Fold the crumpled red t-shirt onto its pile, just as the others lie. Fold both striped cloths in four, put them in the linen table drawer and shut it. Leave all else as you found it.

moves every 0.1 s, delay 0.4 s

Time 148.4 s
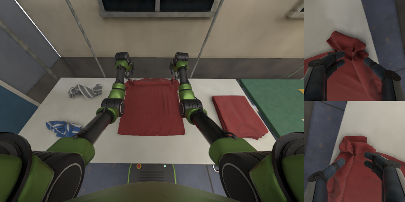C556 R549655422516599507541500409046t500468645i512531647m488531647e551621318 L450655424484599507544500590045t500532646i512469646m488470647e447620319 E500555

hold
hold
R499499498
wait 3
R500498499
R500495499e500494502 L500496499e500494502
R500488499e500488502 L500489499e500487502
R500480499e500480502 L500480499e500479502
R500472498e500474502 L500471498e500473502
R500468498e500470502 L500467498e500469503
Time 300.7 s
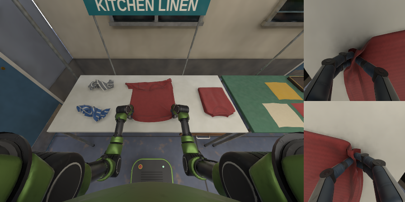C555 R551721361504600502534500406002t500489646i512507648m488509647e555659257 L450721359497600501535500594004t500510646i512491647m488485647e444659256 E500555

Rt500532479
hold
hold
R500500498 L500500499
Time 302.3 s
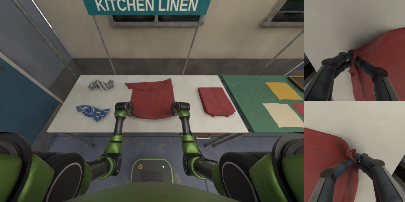C556 R551711362504600502535501406000t500492645i512504647m488506645e554659257 L451711362497600502535499594000t500507645i512491647m488490645e444659258 E500555

R500442534507496500500 L500443533507504500500
R500442534507496500500 L500442533507504499500
R500442534507497500500 L500442533507504499500
R499443533507497500500 L500442534507504499500
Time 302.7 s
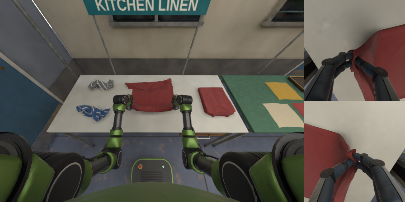C556 R550695370503600509538507408000t500492645i512504647m488506645e555657264 L451695371497600509538493592000t500507645i512491647m488490645e444657265 E500555

R499442533507496501500 L500443534507504500500
R500442533507496501500 L501443534507504500500
R500443533507496500500 L501443533507504500500
R500447530506496500500 L500447530506503500500
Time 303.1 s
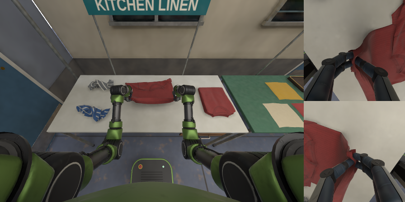C556 R550677382502599516542514410000t500492645i512504647m488506645e555654275 L451677382498599516542486590000t500507645i512491647m488490645e444654275 E500555

R500453526506497500500 L500453526506503500500
R500463520505498500500 L500463520
R500473514504498500500 L500473514504502500500
R500484508 L500484507
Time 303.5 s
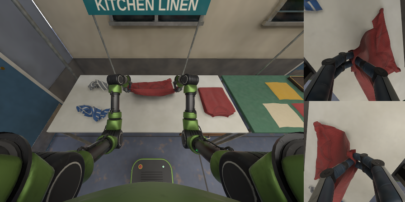C556 R550659393501597523545521413000t500492645i512504647m488506645e556648287 L452659393499597523546479586000t500507645i512491647m488490645e444648287 E500555

L500491503
hold
hold
hold
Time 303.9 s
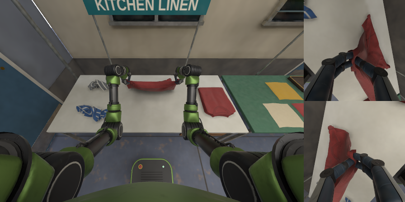C556 R550646400500596529548525416000t500492645i512504647m488506645e556643295 L452647400500596528548475584000t500506645i512491647m488490645e444643296 E500555

hold
hold
B506500500
B515500500
B526499500
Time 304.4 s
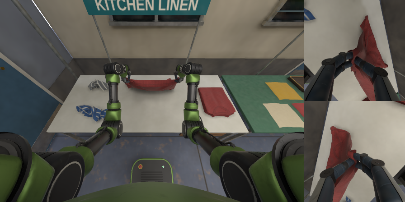C556 R550645401500596529549526416000t500492645i512504647m488506645e556642297 L452645402500596530549474583000t500506645i512491647m488490645e443642297 E500555

B535499499
B542499499
B546499499
B547499499
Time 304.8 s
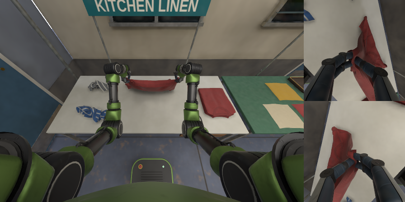C555 R550644402500595530549526417000t500492645i512504647m488506645e556642298 L452644403500595530549474583000t500506645i512491647m488490645e443642298 E500555

B545499499
B540499500
B534499500
B525499499
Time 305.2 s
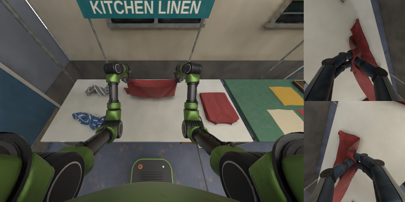C556 R550645402500596529549526416000t500492645i512504647m488506645e556642294 L452645402500596529549474583000t500506645i512491647m488490645e443642294 E500555

B514500499
hold
hold
R499497496
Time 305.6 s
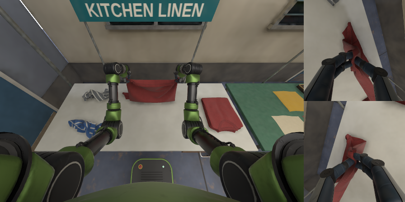C556 R550645401500596529549526416000t500492645i512504647m488506645e556642294 L452645401500596529549474583000t500506645i512491647m488490645e443642294 E500555

hold
hold
hold
hold
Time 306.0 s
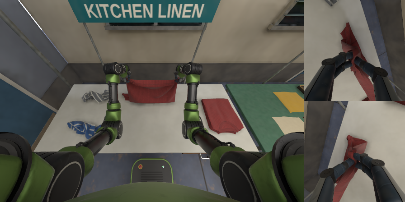C556 R550644401500596530549526417000t500492645i512504647m488506645e556642297 L452644401500595530549474583000t500506645i512491647m488490645e444642297 E500555

hold
hold
hold
hold
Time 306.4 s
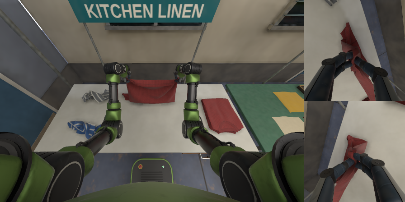C556 R550645401500596529549526416000t500492645i512504647m488506645e556642297 L452645402500596529549474583000t500506645i512491647m488490645e443642297 E500555

hold
hold
hold
hold
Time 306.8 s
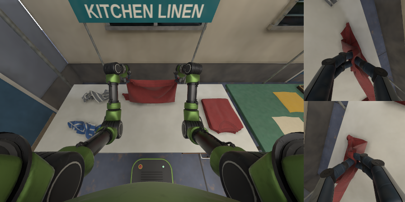C556 R550644401500596530549526416000t500492645i512504647m488506645e556642297 L452644402500595530549474583000t500506645i512491647m488490645e443642297 E500555

R500495500 L500495500
R500490503501500500500 L500490502501500500500
R500481507502499501500 L499481507502501499500
R499472511503499501500 L499472511503501499500
R499463515504499502500 L498463515504501498500
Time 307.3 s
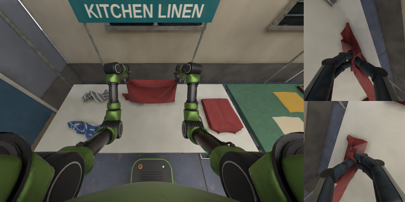C556 R550645401500596529549526416000t500492645i512504647m488506645e556642297 L452645402500596530549474583000t500506645i512491647m488490645e443642297 E500555

R499456518505498502500 L498456518505501498500
R499452519506498502500 L498452519506502498500
R499450520506498502500 L498450520506502498500
R499450520506498502500 L498450520506502498500
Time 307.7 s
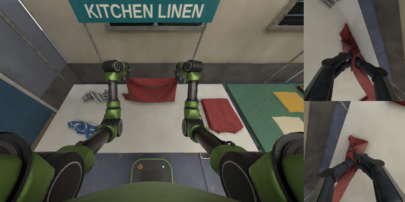C556 R550640403499595531549527417000t500492645i512504647m488506645e556640300 L452640404501595531549473583000t500506645i512491647m488490645e443640300 E500555

R499449521506498502500 L498450520506502498500
R499450521506498502500 L498450520506502498500
R499449521506498502500 L498449520506502498500
R499449520506498502500 L498449520506501498500
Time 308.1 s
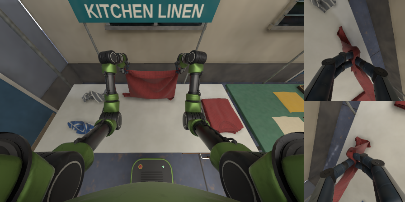C556 R550626410497593536550533420000t500492645i512504647m488506645e557633307 L451626410503593536550467580000t500506645i512491647m488490645e442633307 E500555

R499449520506498503500 L498449520506501498500
R499450521506499503500 L499450521506501497500
R500451522506499503500 L499451522506502497500
R500452523507498503500 L498452523506502497500
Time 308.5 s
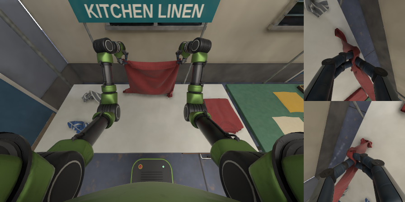C556 R549611417494591541551538423000t500492645i512504647m488506645e558624315 L451611417506591542551461577000t500506645i512491647m488490645e441624315 E500555

R500452525507498503500 L498453525507502497500t500471480
R500453527507498503500 L499453527507501497500
R500454528507499504500 L500454528507501496500
R500455529508499504500 L500454529507501496500
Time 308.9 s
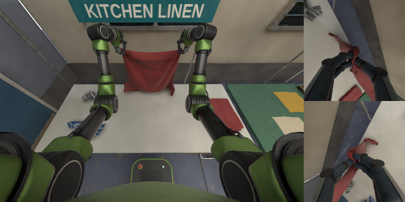C556 R549595424490588547551544426000t500492645i512504647m488506645e559614323 L450595424509588547551455574000t500506644i512491647m488490645e439614323 E500555

R500456528508499504500 L499456528508501496500
R500459526507499504500 L499459526507502497500
R500463523506499503500 L499464523507501497500
R501471517505499502500 L500471517
